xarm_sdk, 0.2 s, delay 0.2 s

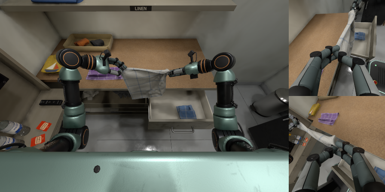R 539 -147 1013, 34 70 -63, 54 -70 -48, 0, tips 0 -6 145, 12 4 147, -12 0 145. L 540 108 1051, 40 -70 -59, -92 -31 -26, 0, tips 0 -1 142, 12 -1 145, -12 -2 144. Base. Head 0 58. Camera 122 -1 1452, 53 0 -85, 0 -100 0
right.set_servo_cartesian([539.4, -147.5, 1013.3, -142.9, -37.8, 12.7])
right.set_gripper_position(0)
right.move_thumb(0.0, -6.2, 144.5)
right.move_index(11.5, 4.2, 147.0)
right.move_middle(-11.5, -0.4, 144.9)
left.set_servo_cartesian([539.7, 108.2, 1050.5, -156.5, -50.0, -89.9])
left.set_gripper_position(0)
left.move_thumb(0.0, -1.4, 141.6)
left.move_index(11.5, -0.7, 145.1)
left.move_middle(-11.5, -2.4, 144.3)
base.move(0.0, 0.0, 0.0)
head.move(0.0, 58.0)

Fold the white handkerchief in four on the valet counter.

right.set_servo_cartesian([564.7, -150.9, 1013.1, -142.9, -37.9, 12.5])
right.set_gripper_position(4)
right.move_thumb(0.0, 16.0, 131.5)
right.move_index(11.5, -16.7, 135.4)
right.move_middle(-11.5, -14.5, 136.5)
left.set_servo_cartesian([564.7, 106.1, 1051.1, -156.3, -50.0, -89.8])
left.move_thumb(0.0, -17.1, 131.4)
left.move_index(11.5, 15.9, 135.9)
left.move_middle(-11.5, 11.3, 136.1)
base.move(-23.5, 4.0, 0.0)
head.move(0.0, 57.8)
